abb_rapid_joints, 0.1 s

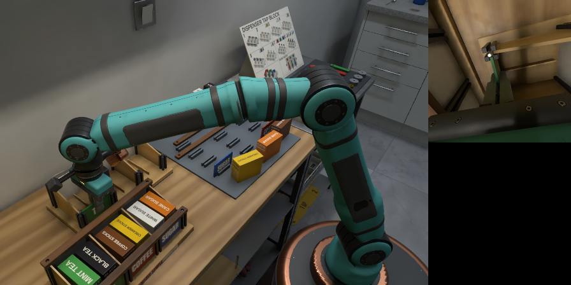R joints -45 22 84 0 74 132, 633 574 56, 0 -1 -100, 100 5 -1, 3. Camera 21 881 780, 48 -62 -62, -77 -64 5
MoveAbsJ [-45.2,22.5,83.5,-0.2,74.2,132.2], vmax, fine, tool0;
g_MoveTo 3.1;

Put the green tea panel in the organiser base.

MoveAbsJ [-45.2,22.6,83.8,-0.3,73.8,132.3], vmax, fine, tool0;
g_MoveTo 0.1;
